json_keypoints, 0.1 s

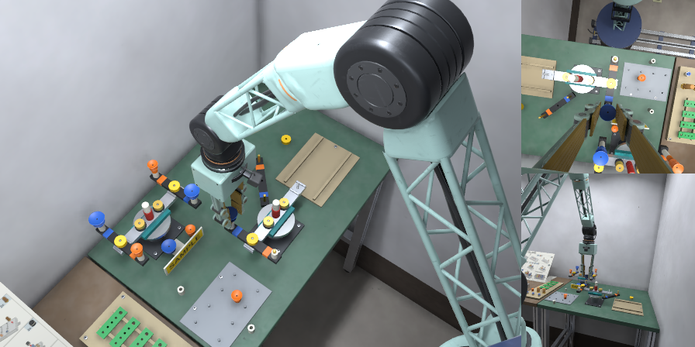R 688 -17 183, -1 0 -100, -1 100 0, 37. Base. Camera 240 432 1312, 34 -43 -84, -80 -60 -1
{"arm": {"points": [689.3, -16.6, 303.2, 688.7, -45.2, 183.2, 688.2, 12.0, 183.2]}, "base": [0.0, 0.0, 0.000]}

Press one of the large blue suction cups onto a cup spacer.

{"arm": {"points": [689.0, -16.8, 303.2, 688.7, -44.3, 183.1, 688.2, 11.6, 183.3]}, "base": [0.0, 0.1, 0.000]}
